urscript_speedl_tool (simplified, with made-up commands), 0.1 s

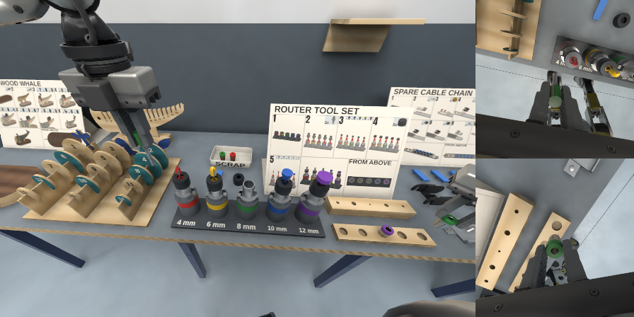R 497 344 186, 0 100 1, 63 1 -77, 23. L -187 174 254, 0 100 0, 100 0 -6, 15. Base. Camera 461, 0 66 75, 100 0 0

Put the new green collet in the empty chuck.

right: speedl(in_tool([-0.080, -0.101, -0.205, 0.00, 0.00, 0.00]), a=5)
right: rq_move(255)
left: speedl(in_tool([0.000, 0.000, 0.000, 0.00, 0.00, 0.00]), a=5)
left: rq_move(255)
set_base([0.000, 0.000, 0.00])
